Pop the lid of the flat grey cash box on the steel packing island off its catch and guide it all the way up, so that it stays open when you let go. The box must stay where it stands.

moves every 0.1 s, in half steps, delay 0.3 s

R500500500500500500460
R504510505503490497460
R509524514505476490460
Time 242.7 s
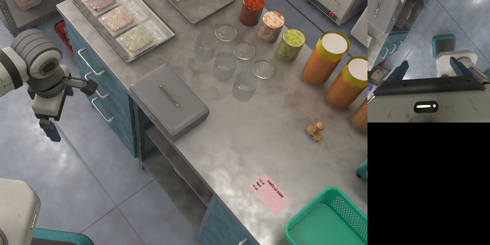C562 R446708359501600500490500401110e379651295

R515540525509458482460
R522556533511444475460
R525566536509436470463
R526570540507434466500
R529572541504436463500
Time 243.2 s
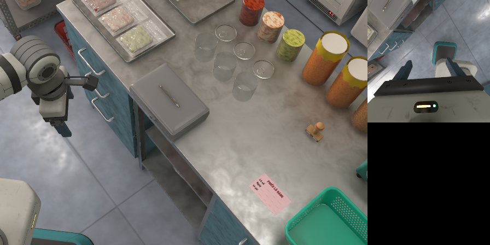C562 R448715363509599506513505401084e378651294

R529574543502438461500
R532576544497438459500
R534576543494440458500
R531574542492444458500
R530568538490450459500
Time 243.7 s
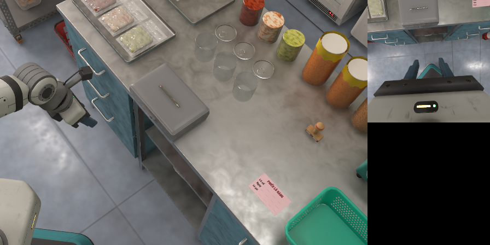C562 R456734374533592522567494426051e379651294

R527560535490458463500
R520548529492466471500
R517538524494474477500
R515532518493480479500
R515530518494482481500
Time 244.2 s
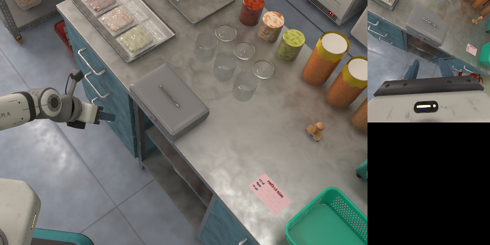C562 R464753385551579533585461464051e387652305

R515530518494482481500
R517530518493482479500
R520536523490478476500
R525546530486474471500
R531554534484472465500
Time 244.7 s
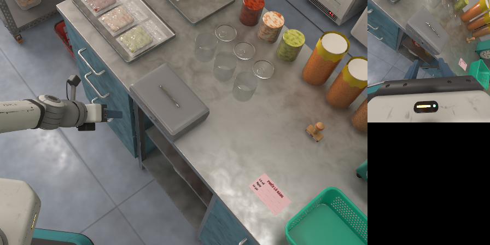C562 R467762390558572539581444483051e393654314

R540566543481468456500
R548574549476464449500
R550572547477468451500
R547558539480474458500
R537542528487486475500
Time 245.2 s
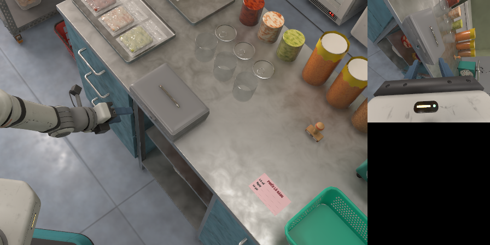C562 R476776399568557545559420512051e406661332

R527530518
R514514510499498496500
R505504503
R499500498500500500500
hold
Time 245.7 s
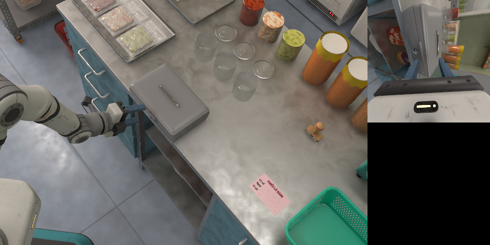C562 R486789408574546550535411530051e420677350

R503502501
R510514511500502500500
R518528523
R522534528500502500500
R521532525500502500500
R520522523
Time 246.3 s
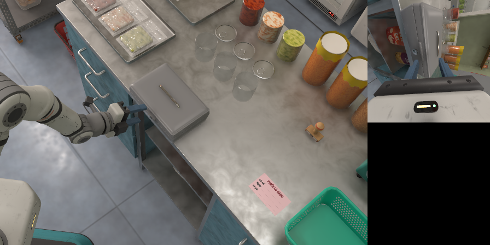C562 R487791409574545550535411530051e422679351

R522514520
R518506515
R511502509
R503498503
R500494500
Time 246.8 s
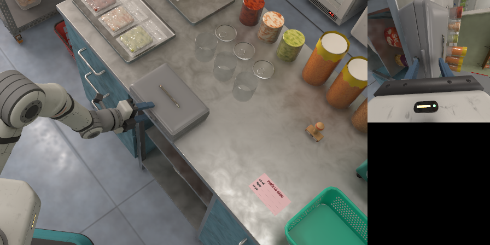C562 R493798416574545549535411529051e426686357

R500486500
R503474501
R505452503497500503500
R511432507492500509500
R517426511487502517500
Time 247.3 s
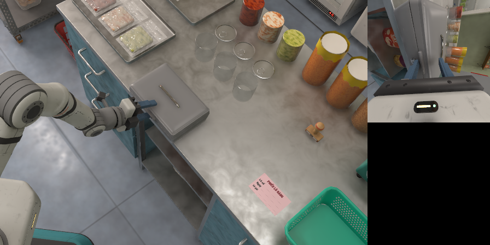C562 R494797417574545549535411529052e426686357

R522436516482502523500
R518454515482500521500
R513468514485498518500
R512478511488500515500
R510480511490500514500
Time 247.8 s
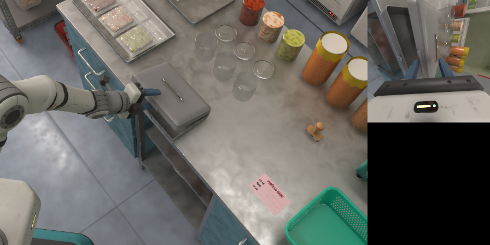C562 R497782419569558543545419537052e421676348

R510482511491500511500
R510484511491498511500
R511486509489500512500
R511488509488500515500
R514488510487500517500
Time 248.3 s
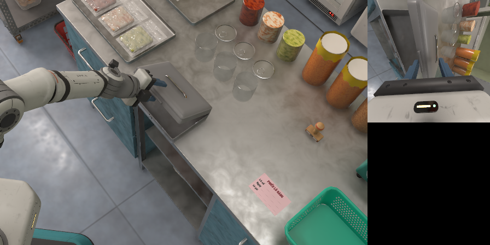C562 R500776422559572536556431546052e420674346

R517486513482500521500
R518486515479498526500
R514486516481498525500
R513490514486500520500
R512494511488500515500
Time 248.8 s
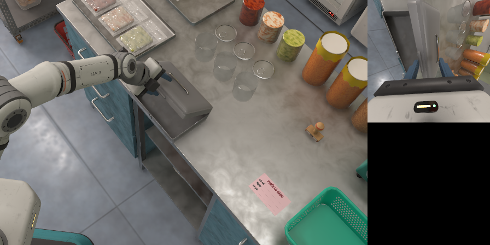C562 R504772424548584525565447554052e423677348

R511494509489500512500
R511494507491500510500
R511496507492500507500
R511498509494500506500
R514498510496500506500
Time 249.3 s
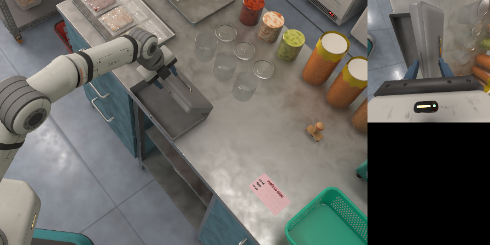C562 R507769428531594513573467561052e430686353

R517500513497500505500
R520502514499500503500
R522502516
R520502514501500497500
hold
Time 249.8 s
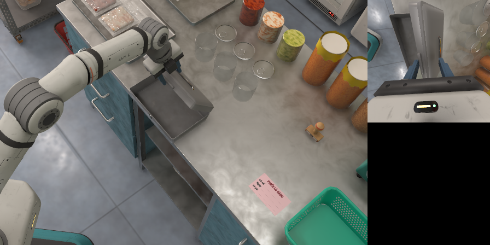C562 R510767430525597508574476562052e434694358

R505502503501500497500
hold
hold
R515494512501500497486
R529490524504500494500
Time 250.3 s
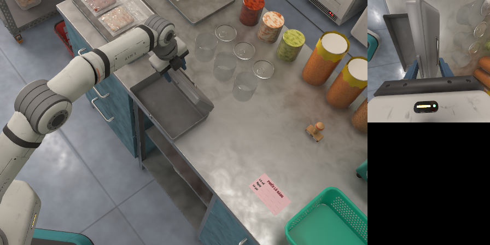C562 R513768433525596508574475562052e437698360

R544494536511500488500
R553500543518500479500
R556504546521500474500
R553506543521500474500
R545510540519500476500
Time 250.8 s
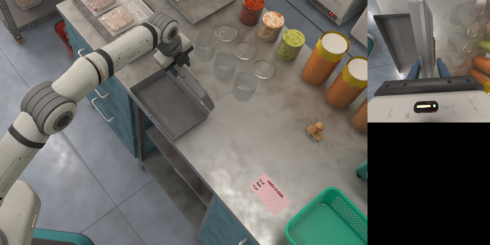C562 R519766437530595512573470561038e439704362

R539512535516500480500
R533512529511500488500
R527510525
R524510519
R518508515
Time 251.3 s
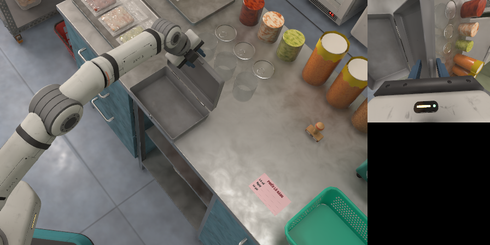C562 R532768448549583527564445553038e441710364

R509504508
hold
hold
hold
R487480494500500500540
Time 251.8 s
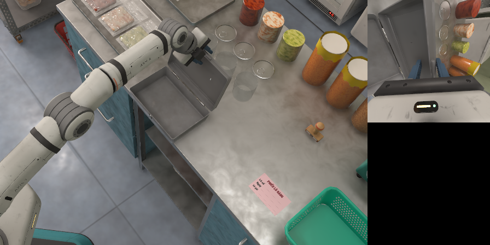C562 R537771453550582529563443553038e445724368

R474458486500500500540
R459430478500500500540
R451422472500500500540
R448418471500500500533
R450420471
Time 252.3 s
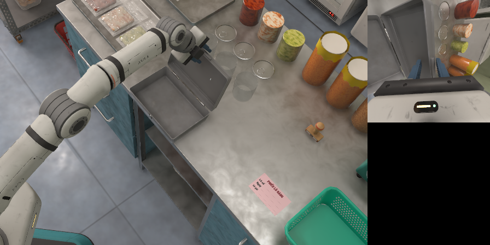C562 R535766452550582529563443552038e443716366

R460434476
R471454484
R485476492
hold
hold
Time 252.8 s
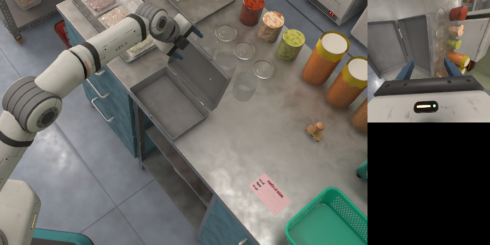C562 R522746444551581529563442552080e432691357

hold
hold
hold
hold
hold
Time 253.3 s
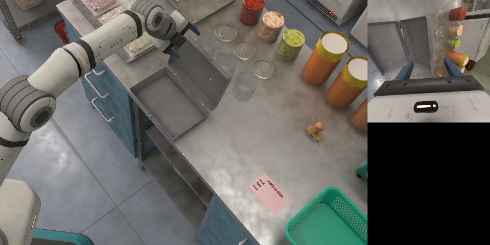C562 R520743443550582529563443552080e431689356

hold
hold
hold
hold
hold
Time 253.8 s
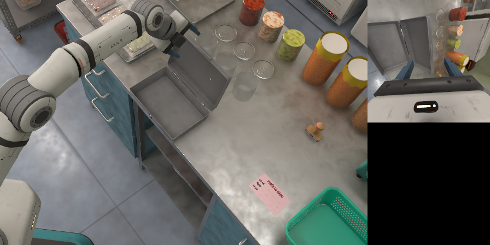C562 R520743443550582529563443552080e431689356

hold
hold
hold
hold
hold
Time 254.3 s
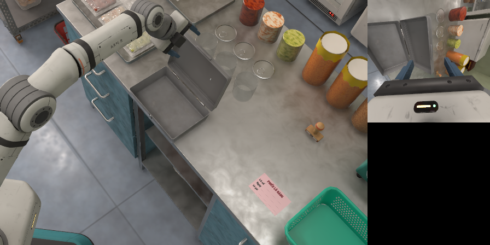C562 R520743443550582529563443552080e431689356

done
